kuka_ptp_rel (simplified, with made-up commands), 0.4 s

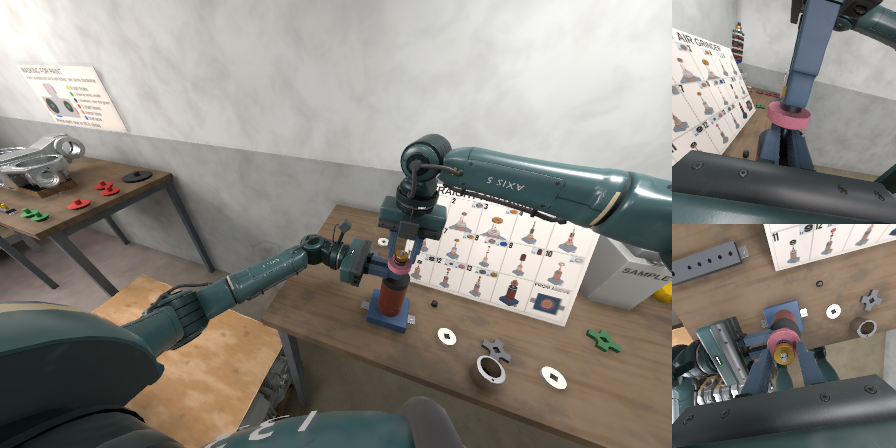R joints 97 11 -92 81 -83 90 73, 476 7 223, 0 0 -100, -5 -100 0, 34. L joints 36 30 -47 82 -46 58 -89, 476 8 167, -2 -100 0, -100 2 0, 11. Torso joints 468. Base. Camera 111 28 560, 75 26 -61, 33 -95 0

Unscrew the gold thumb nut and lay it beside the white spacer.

R: PTP_REL {A1 1.04, A2 -0.05, A3 -1.40, A4 0.00, A5 1.18, A6 -1.07, A7 46.87}
L: GRIP(0.0)
